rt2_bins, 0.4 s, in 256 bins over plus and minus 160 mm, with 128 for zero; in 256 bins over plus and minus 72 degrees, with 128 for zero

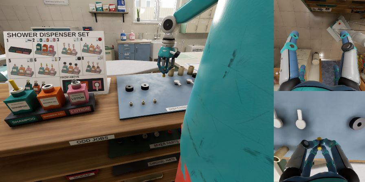R 292 -629 77, 0 -1 -100, 100 2 0, 6, tips 0 -10 123, 10 0 124, 0 9 123, -9 0 124. L 435 285 323, 0 0 -100, 0 -100 0, 126, tips 0 73 123, 73 0 123, 0 -73 123, -73 0 123. Base. Head -58 31. Camera 123 -76 285, 45 -73 -52, -85 -53 0

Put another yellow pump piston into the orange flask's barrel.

0 172 204 153 128 128 128 255 128 128 128 128 128 128 128 128 128 128 128 128 128 128 128 128 128 128 0 128 128 128 128 128 128 128 128 128 128 128 128 128 128 128 128 128
